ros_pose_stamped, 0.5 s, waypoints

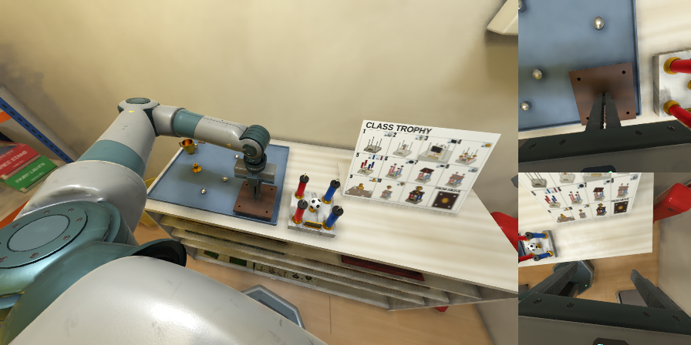R 527 -372 355, 0 0 -100, 0 -100 0, 128. L 443 218 53, 0 0 -100, 26 -97 0, 5. Head 28 49. Camera 124 36 606, 58 31 -75, 47 -88 0
right_pose: {position: {x: 0.5273, y: -0.3716, z: 0.3552}, orientation: {x: -1.000, y: 0.000, z: 0.001, w: 0.000}}
right_gripper: {position: 0.1280}
left_pose: {position: {x: 0.4426, y: 0.2179, z: 0.0529}, orientation: {x: -0.992, y: -0.129, z: 0.000, w: 0.000}}
left_gripper: {position: 0.0053}
head: {pan: 0.485, tilt: 0.850}

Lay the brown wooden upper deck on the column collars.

right_pose: {position: {x: 0.5269, y: -0.3719, z: 0.3553}, orientation: {x: -1.000, y: 0.000, z: 0.001, w: 0.000}}
left_pose: {position: {x: 0.4621, y: 0.1746, z: 0.2040}, orientation: {x: -0.992, y: -0.129, z: -0.001, w: 0.000}}
left_gripper: {position: 0.0003}
